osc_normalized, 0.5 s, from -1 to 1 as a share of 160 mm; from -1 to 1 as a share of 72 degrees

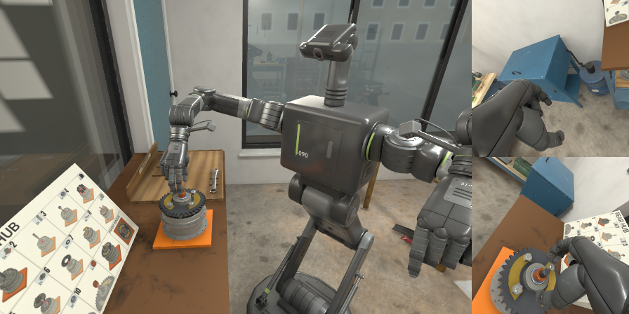R 417 -264 184, 1 0 -100, 77 64 1, 59, tips 15 10 124, 24 85 126, 6 84 126, -10 40 66, -22 40 59. L 360 359 301, 0 -1 -100, -100 1 0, 33, tips 15 -14 124, 15 -80 125, 6 -43 74, -10 -40 66, -21 -39 60. Base. Camera 774 378 617, -62 -66 -43, -73 68 0

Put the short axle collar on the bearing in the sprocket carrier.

[-0.505, -0.350, 0.434, 0.000, 0.000, 0.000, -0.45, 0.000, 0.000, 0.000, 0.000, 0.000, 0.000, 0.000, 0.000, 0.000, 0.000, 0.000, 0.000, -0.001, -0.006, 0.000, -0.006, -0.003, 0.003, 0.000, 0.000, 0.000, 0.32, 0.000, 0.000, 0.000, 0.000, 0.000, 0.000, 0.000, 0.000, 0.000, 0.000, 0.000, 0.000, 0.000, 0.000, 0.000, 0.000, 0.000, 0.000]
